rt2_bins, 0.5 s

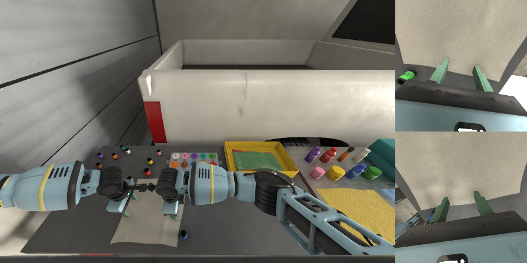R 342 93 27, -1 0 -100, 100 -4 -1, 58. L 350 286 27, 0 1 -100, -100 5 0, 57. Base. Head 0 40. Camera 123 0 634, 77 0 -64, 0 -100 0

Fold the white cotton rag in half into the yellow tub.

0 128 128 117 128 128 128 121 129 128 116 128 128 128 122 128 128 128 128 128
